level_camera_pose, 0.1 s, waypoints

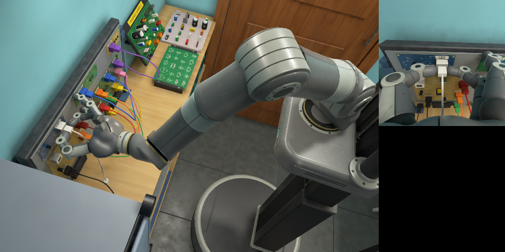R -260 767 481, -93 19 30, 30 0 95, 19, tips 0 -22 157, 30 95 176, 0 20 160, -30 95 176. Base. Camera 1946, 10 83 56, 99 -11 0
R435692370407519530530500595019t500500500i500500500m500500500r500500500 B500500500

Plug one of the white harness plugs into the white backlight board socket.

Rr500502500
